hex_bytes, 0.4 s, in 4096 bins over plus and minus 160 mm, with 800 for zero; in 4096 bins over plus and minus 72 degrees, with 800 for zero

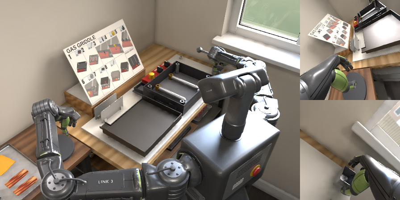R 427 986 1486, 12 98 17, 56 -21 80, 72, tips 15 4 125, 24 90 126, 6 91 125, -10 40 66, -22 39 59. L -308 874 858, -2 100 2, -20 1 -98, 36, tips 15 -22 124, 24 -72 125, 6 -73 125, -10 -40 66, -22 -39 59. Base. Camera 1929, 1 64 77, 100 -2 0

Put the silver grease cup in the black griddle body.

8007FB8118008008005057FF8338008017C58018007BE8008008008008008008008008008008008008009FE800800800800800800800800800800800800800800800800800800
